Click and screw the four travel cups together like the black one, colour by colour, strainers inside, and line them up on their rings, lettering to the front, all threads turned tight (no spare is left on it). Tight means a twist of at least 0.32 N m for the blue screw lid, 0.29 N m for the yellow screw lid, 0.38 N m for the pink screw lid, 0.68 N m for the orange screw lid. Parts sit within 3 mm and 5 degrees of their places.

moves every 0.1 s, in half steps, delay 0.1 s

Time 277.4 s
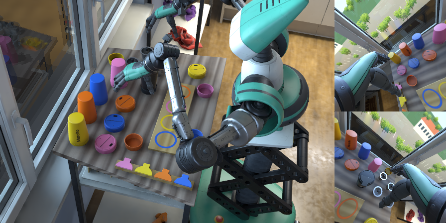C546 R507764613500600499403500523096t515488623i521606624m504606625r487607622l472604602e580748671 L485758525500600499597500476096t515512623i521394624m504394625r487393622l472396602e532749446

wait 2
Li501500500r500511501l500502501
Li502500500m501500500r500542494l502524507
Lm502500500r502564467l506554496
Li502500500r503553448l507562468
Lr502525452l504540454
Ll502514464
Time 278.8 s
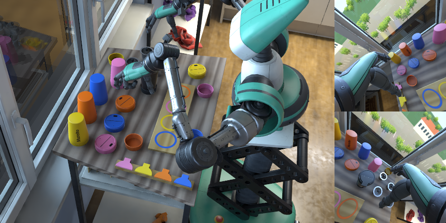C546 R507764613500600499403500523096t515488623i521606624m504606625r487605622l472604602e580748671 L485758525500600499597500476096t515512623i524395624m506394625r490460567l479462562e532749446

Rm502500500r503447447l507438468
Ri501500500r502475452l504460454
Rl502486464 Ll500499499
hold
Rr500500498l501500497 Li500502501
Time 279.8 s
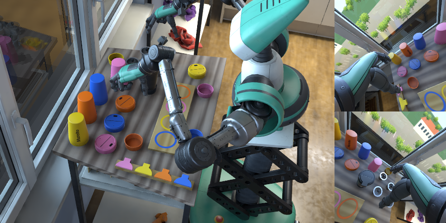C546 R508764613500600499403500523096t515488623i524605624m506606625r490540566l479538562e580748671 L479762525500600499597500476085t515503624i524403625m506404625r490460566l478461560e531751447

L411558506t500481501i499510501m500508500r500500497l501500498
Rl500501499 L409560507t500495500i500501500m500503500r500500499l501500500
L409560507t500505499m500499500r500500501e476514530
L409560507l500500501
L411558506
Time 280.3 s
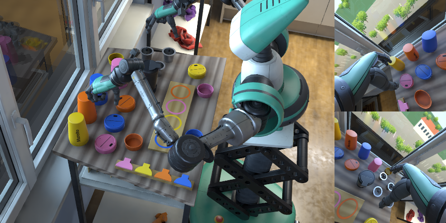C546 R507764613500600499403500523096t515488623i524605624m506606625r490540566l478539560e580748671 L456777527501600499597498475070t515494625i523408626m506409625r490460565l479461559e525756454

L412558507501502502500t500502500
L411556506
L424548504
L443536504
L466520503
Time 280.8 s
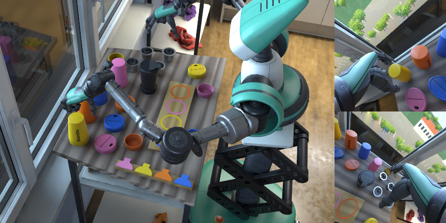C546 R507764613500600499403500523096t515488623i524605624m506606625r490540566l478539560e580748671 L432793528502600500596498474079t515500624i524406626m506406625r490460566l479461560e517761467

L487508502
hold
hold
R500500500497500499500i500498501 L502500499
R488504500487506502500t500501500i500496501m500499500 L502512499499500503500
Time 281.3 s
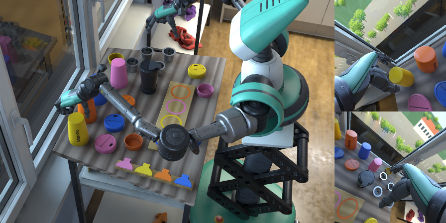C546 R507764613500600499403500523096t515488623i524605624m506606625r490540566l478539560e580748671 L429795528501600500597499474079t515500624i524406626m506406625r490460566l479461560e517762468

R476508499473512503500t500513504i500491503m500493501r500500498l501500499 L502528499e505504490
R458516498453520504500t500502501i500499501m500498500r500500499l501500500 L502540499
R445522500437526505500t500501501m500498500 L499542498t500497500i500502500m500503500
R439528502427530505500r500500501 L500540500t500491500i500508500m500508500
R437530498424530504500 L500532500t500488500i500511500m500512500
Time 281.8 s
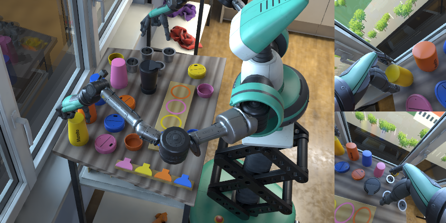C546 R499767611496595469407508535094t515492624i524601626m506603626r490540565l479539560e582753673 L429802528499600499597500474078t515500624i524407626m506406625r490460566l479461560e517764466

R436532497423530502500e519536507 L502518499t500488500i500511500m500512500
R435532495421526499500 Lt500489500i500511500m500512500
R435534495420522495500 Lt500501500i500500499m501500500
R434536493420518490500 Lt501478497i499509499m500509498r500500498l500500498
R437534491421516489500 Lt503456488i498519497m500518494r500500497
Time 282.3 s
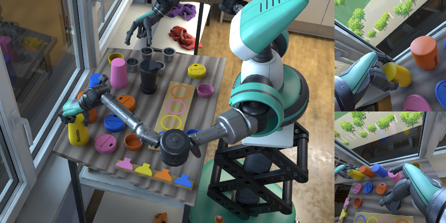C546 R482774608484554417417538541095t515492624i524601626m506603626r490540566l479539560e585764674 L429807528499600499597500474058t515491625i524418626m506418626r490460566l479461560e518766466

R441532490427514490500 L501496502t506442477i498529494m499527490l501500497
R454526492442510492500 L501476502502498499500t506445478r500500497
R468518495461508495500 L502452503503498498500t506443476i497533492m499531489r500500497l501499497
R484508498480504499500 L508424509511494498500
R497502499493502500500 L513404513516488495500r500500497l500500498
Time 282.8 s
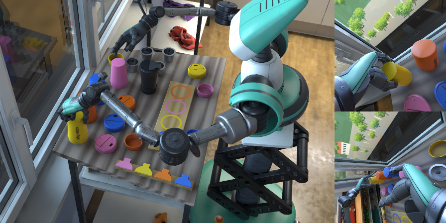C546 R467780606476501403426564519095t515491624i524601626m506603626r490540566l479539560e580777670 L429801528501600501597500475054t515487624i524418625m505418625r490460562l479460556e517763466

R502498499 L515392516517486494500i497532492l500500498e497462507
L516394521521486491500t506445477i498531493m500529490r500499497l500499498e497460509
L520404527528480489500t506447479i498529493m500528491r500499497l500499498
L527422535537474483500t505449481i498528494m501527492l500499498
L536456544546468475500t505450482m500526492r500499498l500499498
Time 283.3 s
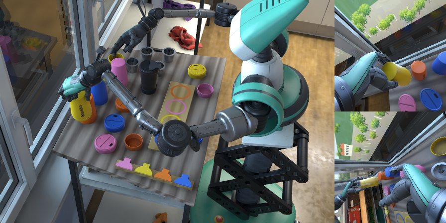C546 R467780606476500403426564518095t515491624i524601626m506603626r490540566l479539560e580777670 L433777534505598519599497488054t515488625i524418625m505419625r490459558l478459553e516756468

L541490552555464467500t504451482i497527494
L543512555558464460500t504452483i497527495m499525492r500499499
L543520555554466455500
L544526557555470452500e507536488
L545528559554474451500e508538487
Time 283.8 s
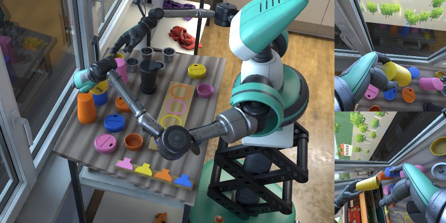C546 R467780606476500403426564519095t515491624i524601626m506603626r490540566l479539560e580777670 L444773549518574564594468511054t515488625i524418625m505419625r490458556l478458551e517761466

L545528559553478446500t505451482m500526492r499499499
L544528560552480445500
L544526560551484446500
L540526555547488451500
L532520541536494460500
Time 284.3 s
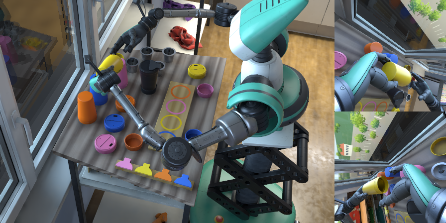C546 R467780606476500403426564519095t515491624i524601626m506603626r490540566l479539560e580777670 L456778566526525593566425502054t515487625i524418625m505419625r489457556l478458551e520773465

L520512527523496473500
L511506514513498487500
hold
hold
hold
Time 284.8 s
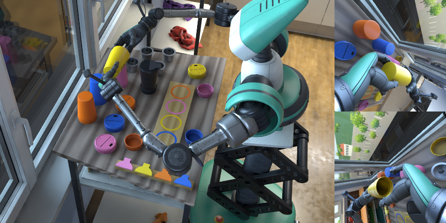C546 R467779606476500403425564519095t515491624i524601626m506603626r490540566l479539560e580777670 L461780573525500597549414487054t515487625i524418625m505419625r489457556l478458551e521780465

L500498500
hold
R502500492
R500500478498502501500
R496500464
R492500458498502501500e484494494
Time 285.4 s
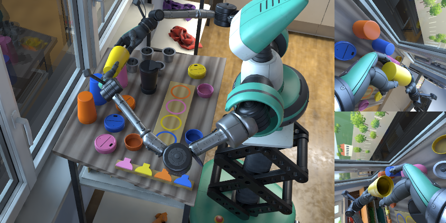C546 R467780603475499403425564519095t515491624i524601626m506603626r490540566l479539560e580777669 L461780573525500597549414488054t515487625i524418625m505419625r489457556l478458551e521780466

R490500459t500507501i500498500m500495500
R493498467t500513501i500492500m500489500
R495500477t500513500i500492499m500489500
R498498489t500510500m500489500
Rt500509500i500494499m500488500 Lt501473495i499514498m501514497
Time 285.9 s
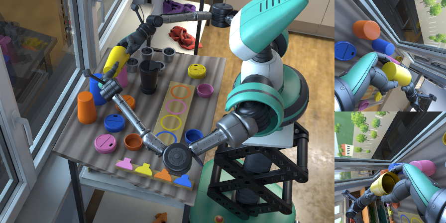C546 R465780594475499403425564519073t515504625i523592626m506592626r490540566l479539560e576777668 L461780573525500597549414488054t515487625i524418625m505419625r489457556l478458551e521780466

Rt500498500i500490500m501500500 L502498499t500501500i500501500m500501500
Ri500488500m500501500 L501498497i500499500m500499500
Rt501523498i500492500m500491498r500500498l500500499 Lt500501500i500498500m499498500
Rt504549490i499484499m499478496r500500497l500500497 Lt501500500i500497500m500498500
R500498500t506565479i498475497m499470493 Lt501501500i500497500m500497500
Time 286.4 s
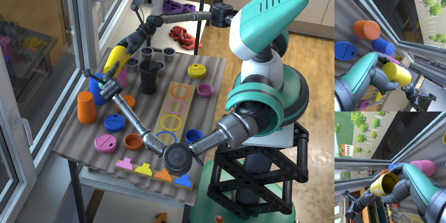C546 R465780594475499403425564519069t515504624i524587625m506588625r490540565l479539559e575777667 L461780573525500597549414487059t515491625i524416625m505416625r489457556l478458551e521780465

Rt506560480i497472497r500500497l501500497 Lt501508499i500492500m501492500r500501504l500501503
Rt506560478i497468495m500468491r500500497l501501497 Lt500511499i500488500m501485499r500501503
R504498509503500501500 L498500489t500512500i500488501m501485500r500502507l501502506
R505496526506500501500r500500497l500500498 L493500471t500507500i500492500m500492500r500501504l501501503
R503490541518498505500r500501497l500500498 L489500457i500498499m500499500l500500503
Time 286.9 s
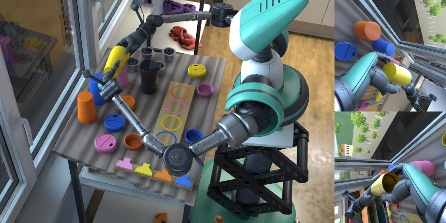C546 R466780596475500403425563520066t515508625i524589625m505589625r490540561l479540555e576777668 L460780571525500597549414488086t515503624i524401626m506401625r490459561l478460555e521780465

R498484549536494508500 L488498453t500499500i500503499m500503500r500500502l500500502
R493474555553492511500t505556481i498470496m500469492r500501497l500501498 L490498463i500498498m500503500
R488470563565490515500t504554483i498471496m500470493r500501498l500501498 L495500482i500498498r500500502
R486468566570486516500t504552484i498472496m500471493 Li500500499r500500502l501500501
R486468566572484515500t504550485i498474497m500472494r500501499l500501499e477452494 Ll501500501
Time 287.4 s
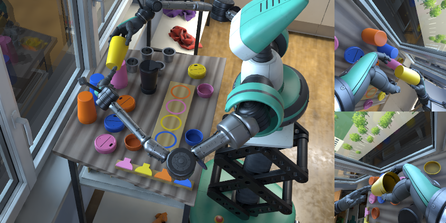C546 R464776610479537410418543537066t515508625i524588625m506589625r490541557l478541552e575770669 L458780563525500597549414488085t515503624i524401625m506403625r490459564l478460558e524780461

R487470564573480512500t503549486m500473494r500501499e475450490 Lr500500502
R487470564573476510500t503548487i498475497e471454485 L502498499
R485474562571472506500r499501499e469456482 Ll500501501
R485480562569470503500m500474494
R484488560568468499500
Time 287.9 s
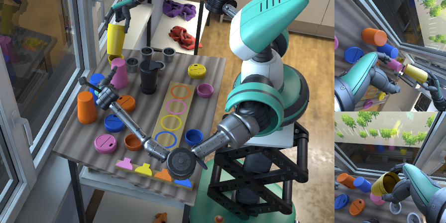C546 R460771628489584447407509534066t515507625i524588625m506589625r490542556l478542551e569758666 L458780563525500597549414488084t515503624i524403625m506403625r490460566l478461559e524780461

R484496560569466496500
R486520555562466496500t504551485i497474497m500472494
R491552544550472496500t504553483i497472496m500471493
R492584529534482497500t504554483m500470493
R497598514516492499500e508528509
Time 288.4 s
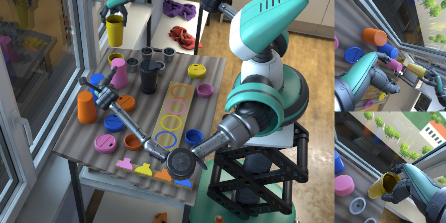C546 R457778644499600495400499509066t515507624i524588625m506589625r489543556l478542551e562753660 L458780563525500597549414488084t515503624i524403625m506403625r490460566l478461560e524780461

R499590503504498499500
R502568499t504553483m500471493
R502542499
R502516499t503552484i498473496m500472493
R502502499
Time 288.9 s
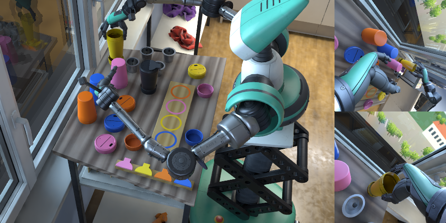C546 R456796645499600499400499507066t515507624i524588625m506589625r489543556l478542551e564759662 L458780563525500597549414488084t515503624i524403625m506403625r490460566l478461560e524780461

hold
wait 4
R500496500
hold
hold
hold
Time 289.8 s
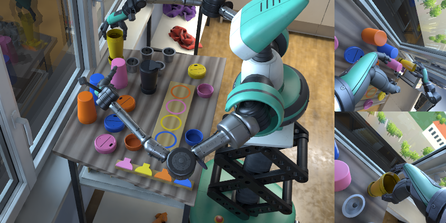C546 R456796645499600499400499507066t515507624i524588625m506589625r489543556l478542551e564759662 L458780563525500597549414488084t515503624i524403625m506403625r490460566l478461560e524780461

R502510496501500502500t504551485i497474497
R504530495504500502500
R505544497504500502500
R504546499
R504546502t504552484i498473497
R506544501
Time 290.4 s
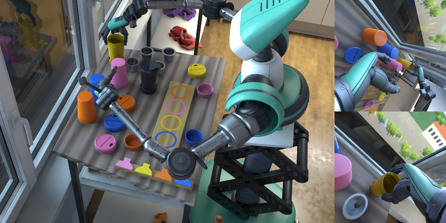C546 R457804645498600501400498507066t515507624i523588625m505589625r489543556l478542551e565763663 L458780563525500597549414488084t515503624i524403625m506403625r490460566l478461560e524780461

R507550503
R503550505t505555482i498472496m500471493
R503548505501500494500t506557480i498470496m500469493
Ri498469496
Ri498470496
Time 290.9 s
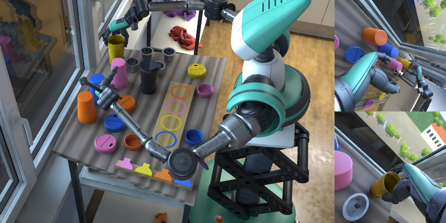C546 R457805644495600501400495507066t515508624i524588625m505589624r489543556l478542551e566764664 L459780562525500597549414487084t515503624i524403625m506403625r490460566l478461560e524780461

Rt506556481
Ri498471496m500470494
R502538503t505555482m500471494
R502526503
R501516502t502530496i499485500m500485499
R500506500t500501500i500499500m500499500
R502500499t500499500i500501500m500501500
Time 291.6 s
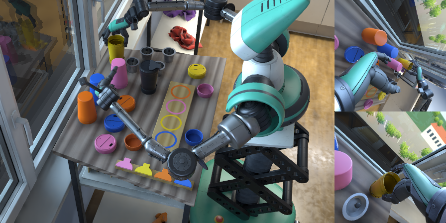C546 R457805644496600502400496507066t515507624i524588625m505589624r489543556l478542551e566764664 L458780563525500597549414487084t515503624i524403625m506403625r490460566l478461560e524780461

Rt500499500i500502500m500501500
Rt500499500i500502500m500501500
Rt500499499i500502500m500502500
Rt500492499i500507500m501508500r500500503l501498502
Rt500488499i500512500m501515500r500499504l501497503
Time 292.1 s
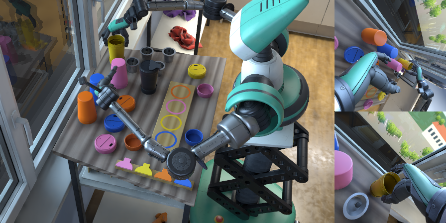C546 R457805644498600502400497507072t515504624i524591625m505592624r489543556l478542551e566764663 L458780563525500597549414488084t515503624i524403625m506403625r490460566l478461560e524780461

R500486500t500489500i499509500m501512500r500498507l501498505
R498464501t500495501i499505500m501505501
R501438502t500513501i500491500m500489501r500499506l500500505
R508420502i500488500m500487501
R535428506499500498500m500489500
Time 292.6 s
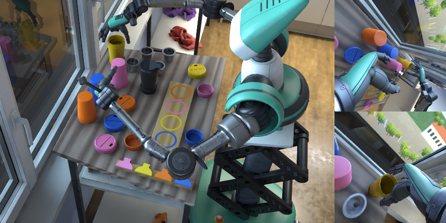C546 R457798645498600502400498507092t515495624i523601626m506603626r490540563l479539557e565761663 L458780563525500597549414488084t515503624i524403625m506403625r490460566l478461560e524780461

R574460514498500497500t500508499i500491499m500490499e556484538
R602496522497500495500t500511500i500489500m500488500e586496551
R609518525t500513500i500488500m500488500
R601540520498500494500t500512500i500487500m500488500
R587562517t500509500i500488500m500488500
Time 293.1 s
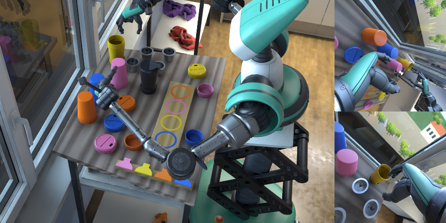C546 R478791649500600501400499508048t515517624i524579625m506581626r490540566l478539559e585759674 L458780563525500597549414488084t515503624i524403625m506403625r490460566l478461560e524780461

R567570511t500508500i500489500m500488500
R546562508498500497500t501503499i500498499m500497499
R527540504t502522493i499489497m500490496r500500498l501501499
R511518502t500502500i500498500m500497500r501500500l501500500
Rt501511497i499494499m500493498r500500499
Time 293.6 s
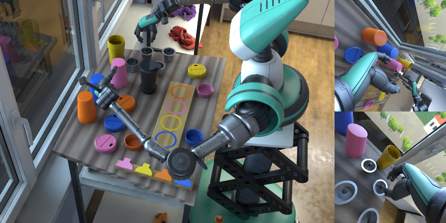C546 R491804652502600500400502508025t515528623i523568624m506570624r490540566l478539559e596762677 L458780563525500597549414488084t515503624i524403625m506403625r490460566l478461560e524780461

Rt503524490i498486496m499486495r500500498l500500498
Rt500499500i500500501m500499500r500500501l500500501
R502508499t501508498i500496499m500496499r500500499l500500499
R502520499499500503500t499482506i502509503m501509505r500500502l500500502
R503532501t499486504
